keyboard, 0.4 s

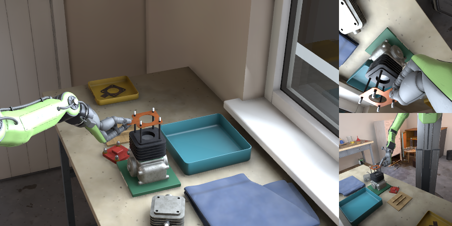R -113 838 1334, 82 5 57, -14 98 11, 0, tips 15 41 124, 17 50 125, 7 45 63, -10 44 55. Base. Camera 1039, 0 52 86, 100 -1 0

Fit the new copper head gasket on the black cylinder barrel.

> a1 f29
